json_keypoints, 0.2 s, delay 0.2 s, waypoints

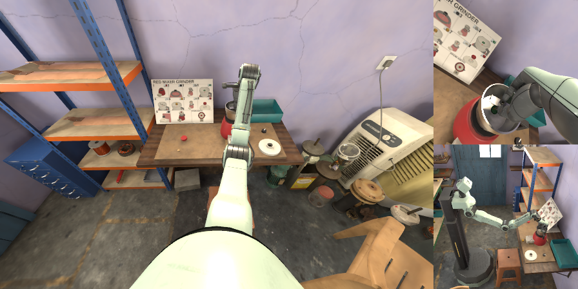R 852 -112 223, 5 0 -100, 100 -1 5, 5, tips 20 39 149, 21 74 149, 9 53 81, -13 50 72. Base. Head 0 46. Camera 111 0 665, 69 0 -72, 0 -100 0
{"arm": {"points": [846.0, -111.9, 343.2, 839.6, -111.6, 222.6, 865.0, -111.8, 224.0], "thumb": [19.9, 38.9, 148.7], "index": [21.0, 74.3, 149.4], "middle": [8.5, 52.7, 80.6], "ring": [-13.4, 50.2, 72.0]}, "base": [0.0, 0.0, 0.000], "head": [-0.001, 0.803]}

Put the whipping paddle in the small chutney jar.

{"arm": {"points": [838.4, -124.3, 320.9, 840.7, -113.7, 201.0, 860.5, -115.2, 202.9], "thumb": [20.5, 42.5, 147.8], "index": [21.5, 71.8, 148.9], "middle": [8.5, 52.7, 82.6], "ring": [-13.4, 50.2, 72.1]}, "base": [0.3, 0.0, 0.000], "head": [-0.004, 0.803]}
